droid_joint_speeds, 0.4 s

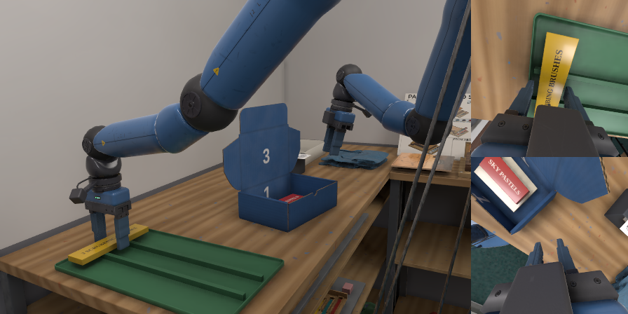R joints 22 12 104 12 -110 -82, 501 -338 147, 16 15 -98, 90 -44 8, 30. L joints 12 38 41 0 -80 -85, 629 330 28, 0 0 -100, -96 -29 0, 61. Torso joints 781. Base. Camera -187 681 394, 72 -66 -21, -68 -74 -3

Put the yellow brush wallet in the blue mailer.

[0.00, 0.00, 0.00, 0.00, 0.00, 0.00, 0.68, 0.00, 0.01, -0.03, 0.00, 0.01, 0.00, 0.38, 0.000, 0.000, 0.000, 0.000]
